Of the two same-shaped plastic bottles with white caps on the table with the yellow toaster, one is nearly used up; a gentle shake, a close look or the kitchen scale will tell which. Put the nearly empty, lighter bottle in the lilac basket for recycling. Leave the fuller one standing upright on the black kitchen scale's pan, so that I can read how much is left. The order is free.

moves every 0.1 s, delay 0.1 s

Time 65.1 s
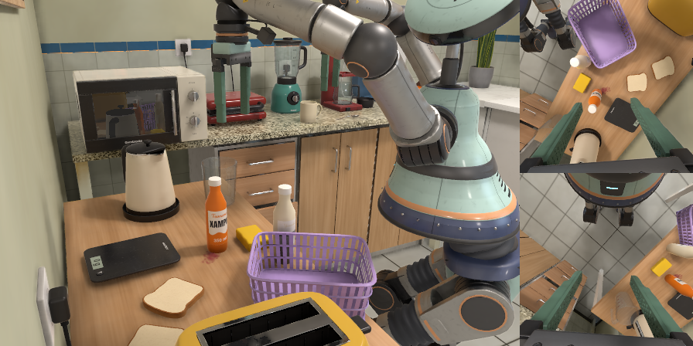C521 R550550551500600499450499413080e609505589 L486552461500600500450500413080e544515429

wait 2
R500501500e500497501 L500501500e500498498
Re500494503 Le500496496
Re499492504 Le500494495
Re499490504 Le500492494
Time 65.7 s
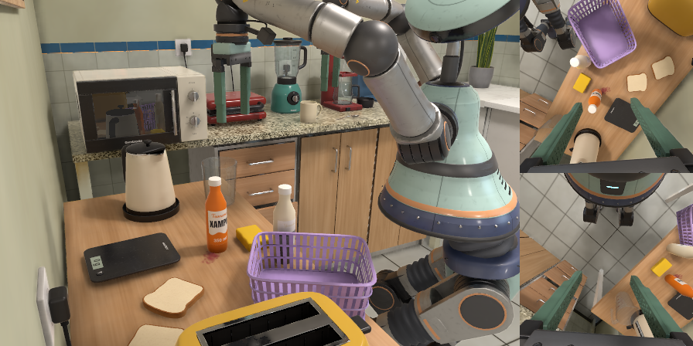C521 R550551551500600499450499413080e609504590 L486552461500600499450500413080e544514428

Re499488504 Le500491493
Re499486505 Le499490493
Re499485505 Le499489492
Re498484505 Le499488492
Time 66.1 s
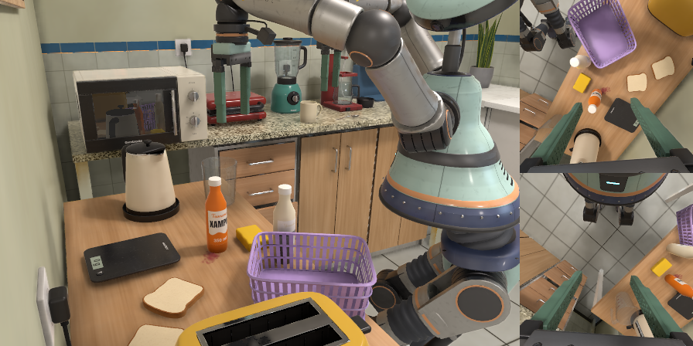C521 R550550551500600499450499413080e608498592 L486552461500600500450500413080e544510425

Re498483505 Le499487493
Re497483505 Le499487493
Re497483505 Le498487493
Re497483504 L499500499e498487494
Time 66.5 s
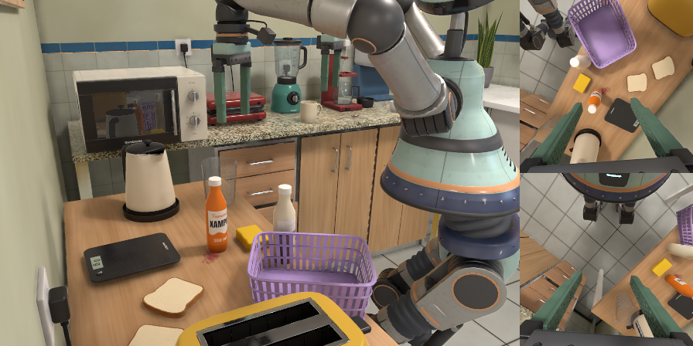C521 R550551551500600499450499413080e607491594 L486552461500600500450500413080e543505422

Re497484503 Le498488495
Re497486503 Le498489495
R500499500e497488503 Le499491496
Re498490502 Le499492497
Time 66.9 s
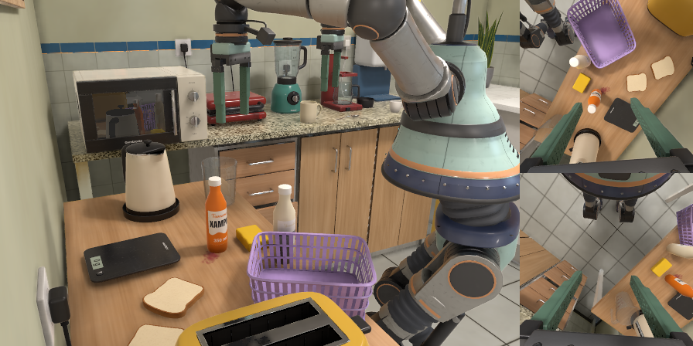C521 R550551551500600499450499413080e606484595 L485552461500600500450500413080e542499419

Re498493501 L500499500e499494498
Le499496499
R500499500
hold
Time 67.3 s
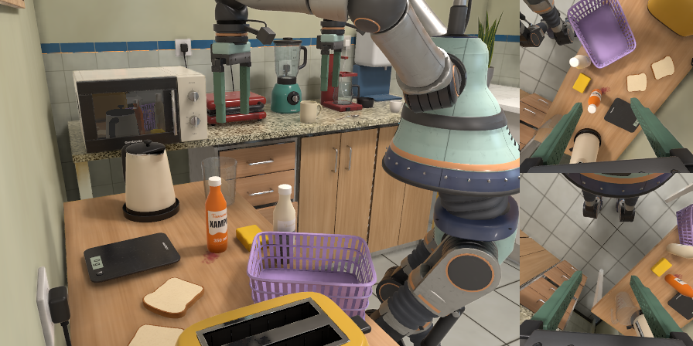C521 R550551551500600499450499413080e605481596 L486552461500600500450500413080e542497418

hold
hold
L500510504501500502497
L499523508503501505500
L498535511506503508500
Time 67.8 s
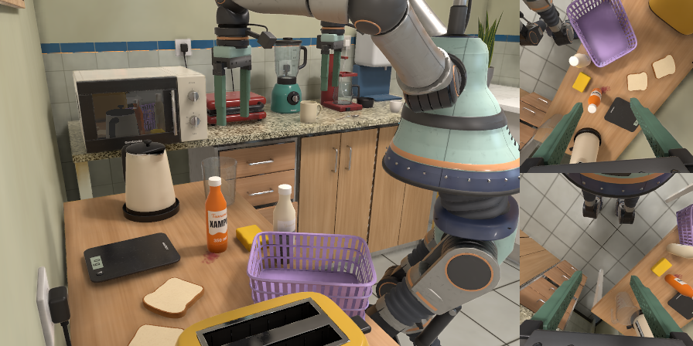C521 R550550551500600499450499413080e605481596 L486555462498600501450500413077e542497418

L498540513508504511500
L498542514509504513500
L497540514509504514500
L497532512508504512500
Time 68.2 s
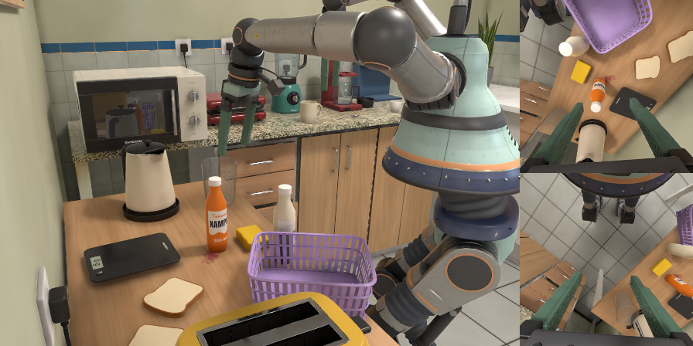C521 R550550551500600499450499413080e605481596 L485572468482597513445501416077e543510409

L498525509507504510500
L498523509506503509500
L496527512506503509500e505584499
L494537514507504511500
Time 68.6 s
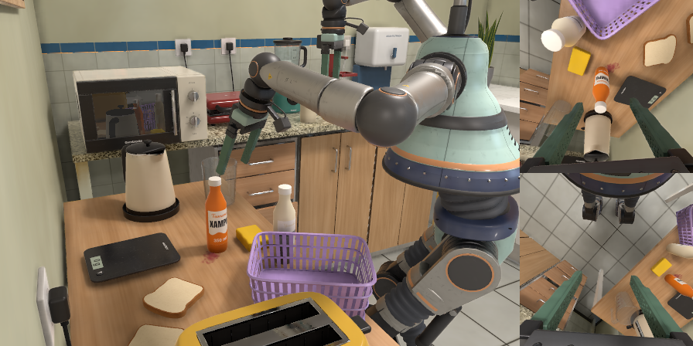C521 R550550551500600499450499413080e605481596 L484584473468591526440502420077e545538402

L492539514507504512500
L490534513506502510500
L491523509504501506500
L495509505
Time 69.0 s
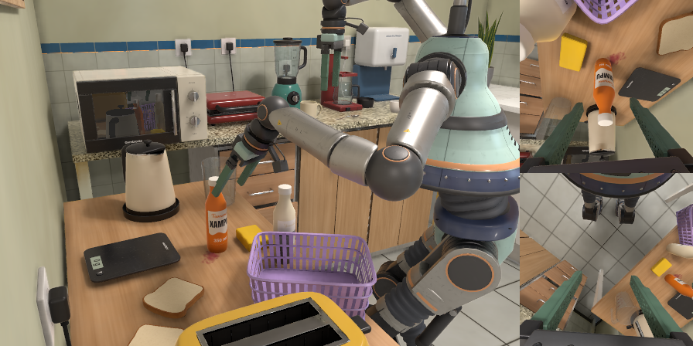C521 R550550551500600499450499413080e605481596 L480599479457583536436500423077e551560404

L499502501
hold
hold
L495509505500500500496
L489520511
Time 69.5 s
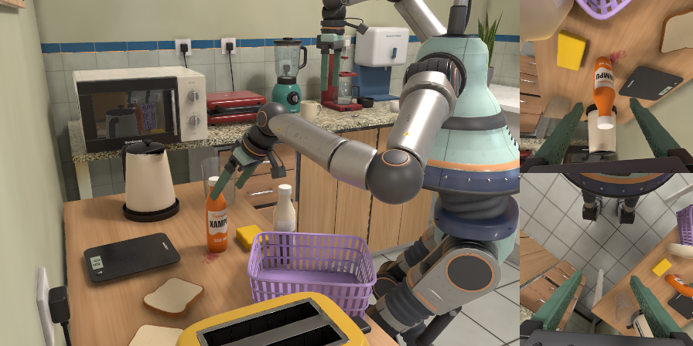C521 R550550551500600499450499413080e605481596 L479600480456582537436500423077e552562404

L484528514500500500496
L483532516
L484531516500500500496
L486526513
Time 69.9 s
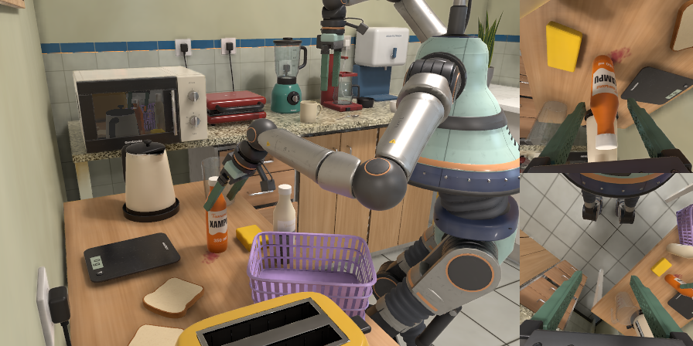C521 R550550551500600499450499413080e605481596 L473612486456582537436500423069e547569411

L490519508500500500497
L494512505
L497506503
hold
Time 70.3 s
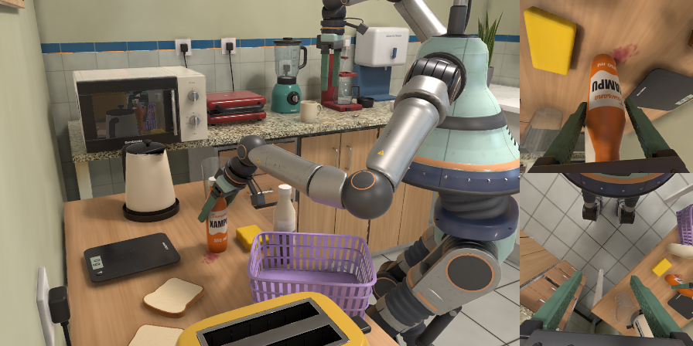C521 R550550551500600499450499413080e605481596 L469620490456582537436500423062e545576417

hold
L500500499500500500496
hold
L500500500500500500496
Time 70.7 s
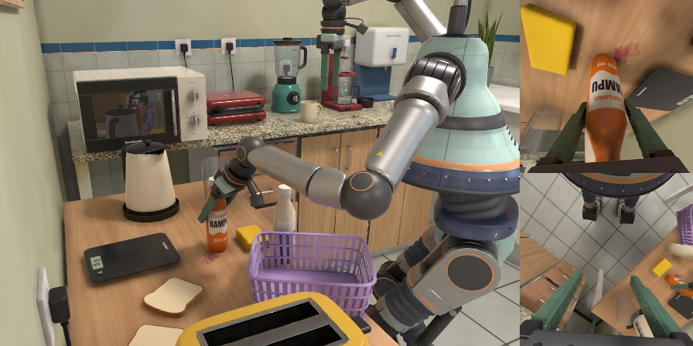C521 R550550551500600499450499413080e605481596 L469621491456582537436500423058e545576418

hold
L500500500500500500496
hold
L500500500500500500496
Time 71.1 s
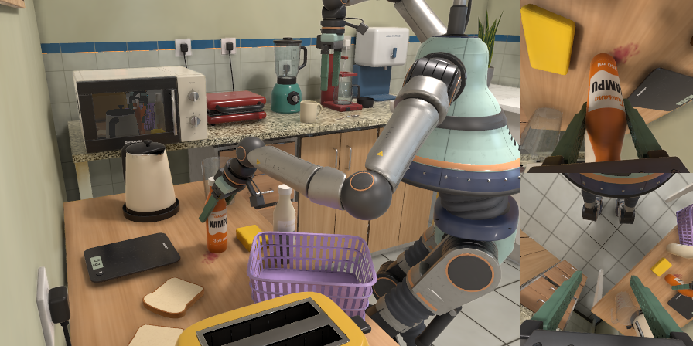C521 R550550551500600499450499413080e605481596 L469621491456582537436500423050e545576418

hold
hold
hold
L500492500500500500496
L500483500
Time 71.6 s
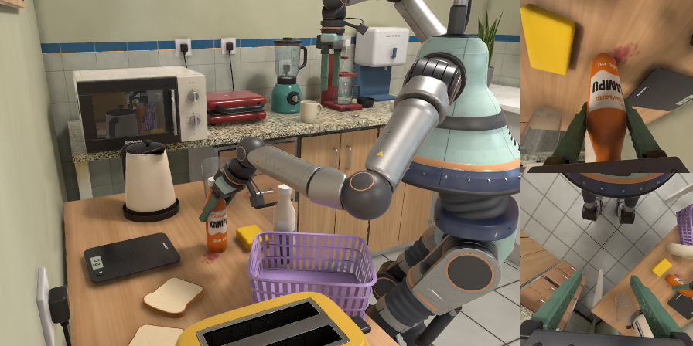C521 R550550551500600499450499413080e605481596 L468621491456582537436500423049e545576418

R500500500 L499473500
L500469500
L500479500
hold
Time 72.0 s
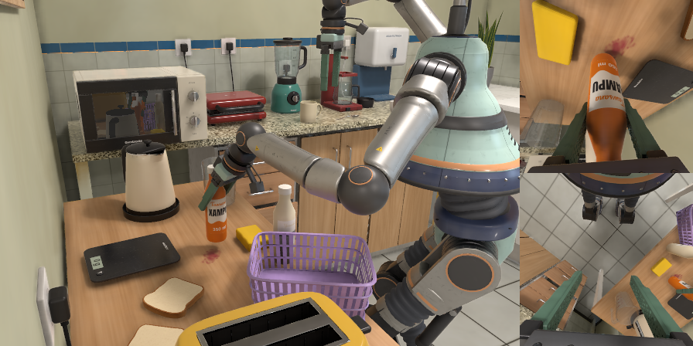C521 R550550551500600499450499413080e605481596 L468611491456582537436500423049e543572417

L500499500
hold
L498499499
L490496497500498500500
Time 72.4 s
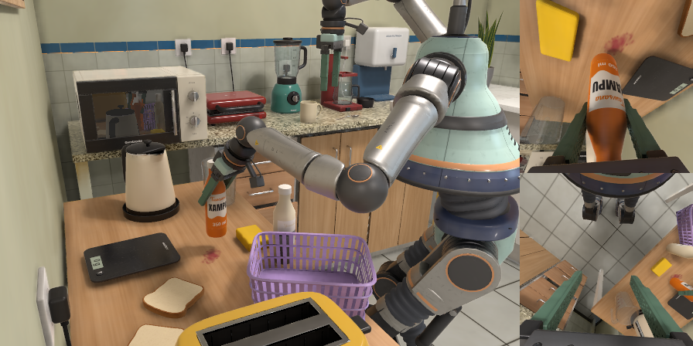C521 R550550551500600499450499413080e605481596 L468609491456582537436500423049e543572417

L480494494500496500500
L469492490500493500500
L461490487500490500500
L456489485500487500500
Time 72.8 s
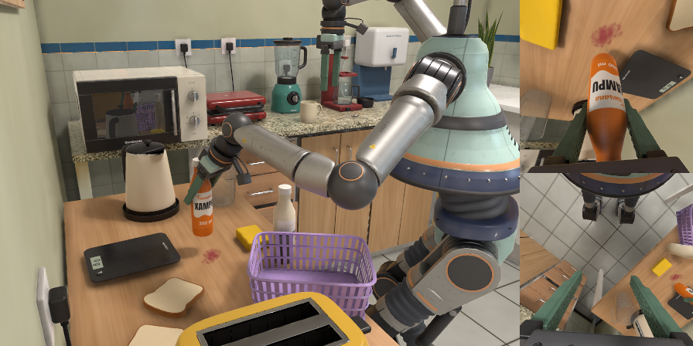C521 R550550551500600499450499413080e605481596 L458607487453582533442500418049e539572420

L453489485500485500500
L452490484500484501500
L452493484500484501500
L454499484500486500500
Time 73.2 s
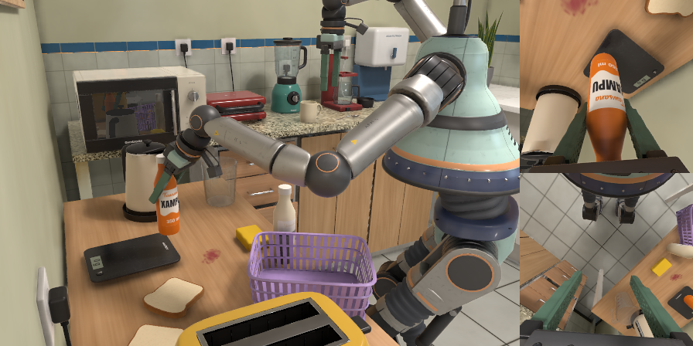C521 R550550551500600499450499413080e605481596 L437603481447582522462500408049e530571432

L459506486500488500500
L471514490500491501500
L484518494500494501500
L492520497
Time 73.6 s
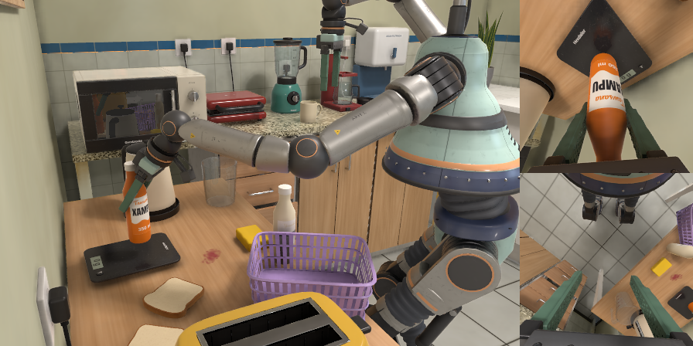C521 R550550551500600499450499413080e605481596 L422606477445582514475500403049e522567445

L497519499
L500515499
L501511500
L501507500
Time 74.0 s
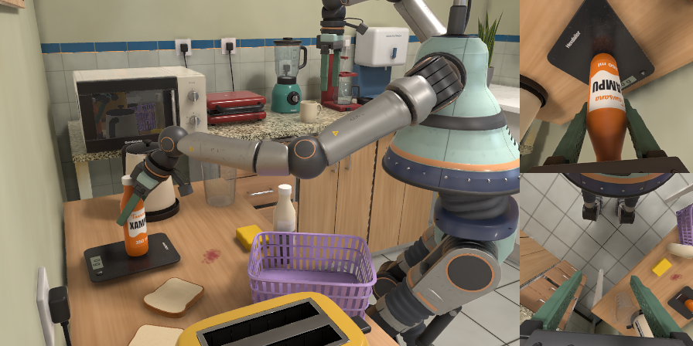C521 R550550551500600499450499413080e605481596 L420615476444582513478500402049e522568448

L501504500
L500502500
L500502500500500500515
hold
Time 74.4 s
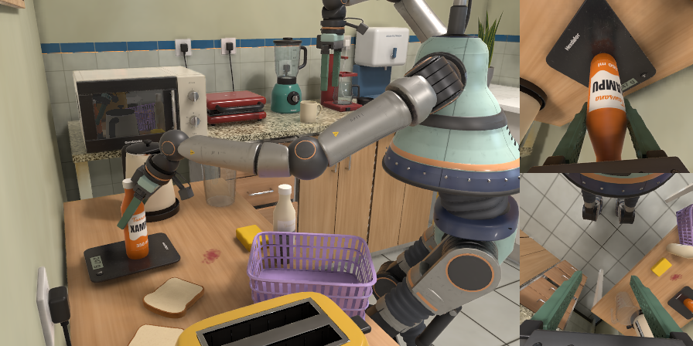C521 R550550551500600499450499413080e605481596 L420616476444582513478500402049e522569448

hold
hold
hold
hold
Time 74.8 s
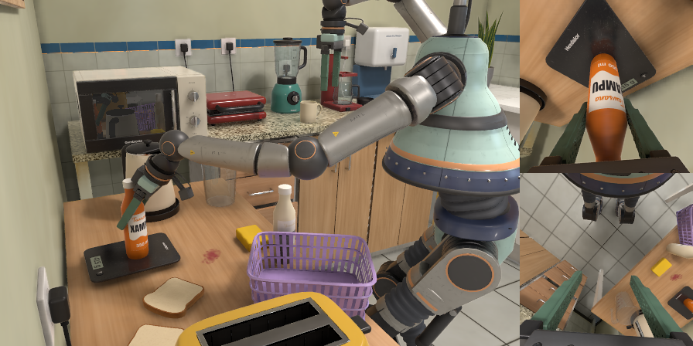C521 R550550551500600499450499413080e605481596 L420617476444582512478500402057e522569448

hold
hold
hold
L500500500
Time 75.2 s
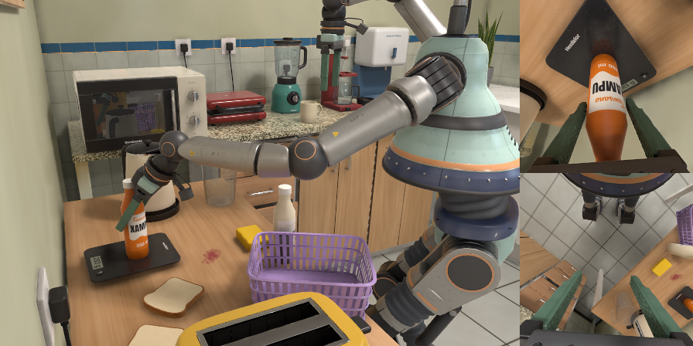C521 R550550551500600499450499413080e605481596 L420617476444582513478500402064e522569448

hold
hold
L505490499500500500513
L512480497
L521473495500501500500
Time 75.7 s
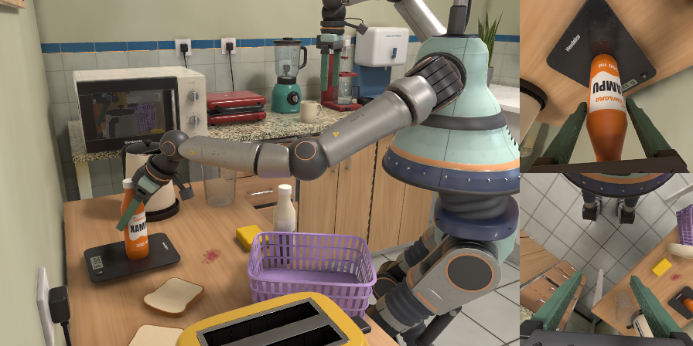C521 R550550551500600499450499413080e605481596 L421615476444582513478500402067e523569447

L529472494500503500500
L537474492500508499500
L544478491499512499500
L546482491499515499500
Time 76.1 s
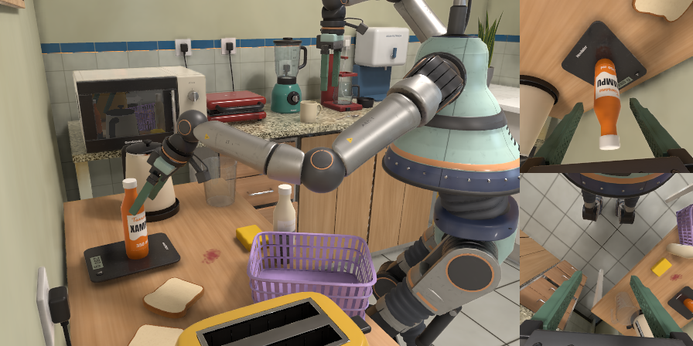C521 R550550551500600499450499413080e605481596 L433604473445582516473500404077e529570433

L546484491499517498500
L546486491499518498500
L544487492499519498500
L542488493500519498500
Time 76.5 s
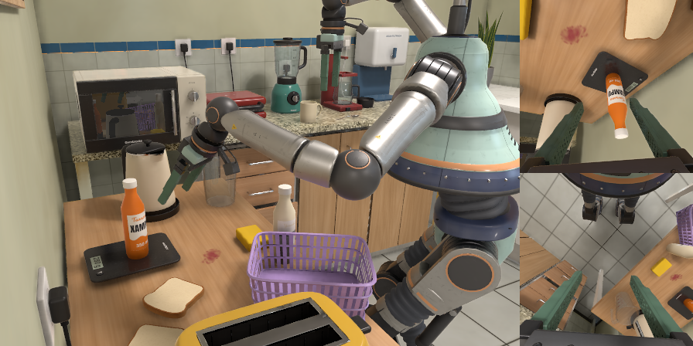C521 R550550551500600499450499413080e605481596 L453596468451583526451498413077e540564414

L540488494500518499500
L540488493499519499500
L540489492499518498500
L540489492499518498500
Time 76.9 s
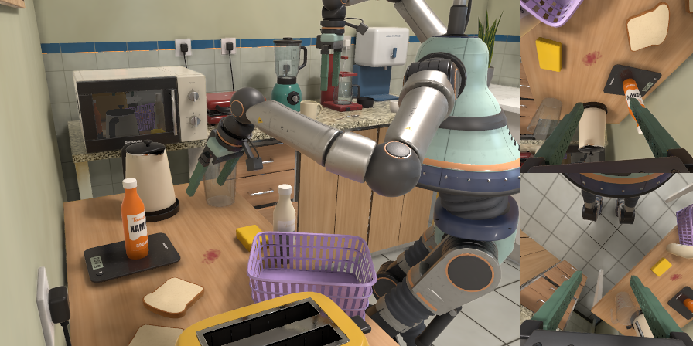C521 R550550551500600499450499413080e605481596 L471591465461584537429498430077e551560403

L540489491499518499500
L542489491499518499500
L543491492499518498500
L546494493499518498500
